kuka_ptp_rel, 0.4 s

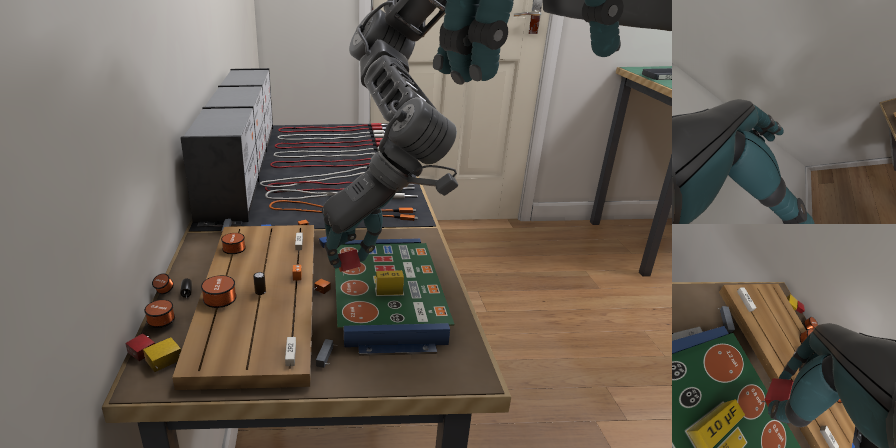R joints 24 43 -75 119 -4 -86 74, 371 -156 82, -3 -22 -97, 100 -3 -2, 15, tips 15 26 124, 16 67 126, 7 45 63, -10 43 55. L joints 49 60 -30 135 58 -100 53, 449 243 459, 0 0 -100, -100 0 0, 96, tips 15 12 123, 21 -106 124, 4 -106 125, -13 -107 122. Torso joints 482. Base. Camera 702 497 514, -38 -81 -45, -90 43 -1

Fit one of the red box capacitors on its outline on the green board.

R: PTP_REL {A1 0.05, A2 -8.92, A3 -4.06, A4 -4.77, A5 -4.87, A6 -20.78, A7 0.69}
R: GRIP(0.0)
